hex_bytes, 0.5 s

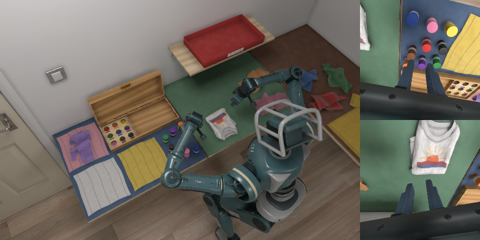R 335 1369 1000, -20 97 17, -66 0 -75, 24. L 67 1371 802, -12 97 22, -88 0 -47, 24. Base. Camera 1570, 2 84 54, 100 -2 0

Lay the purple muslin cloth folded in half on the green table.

800800800800800800C72800800800800800800C74876B6D7B0
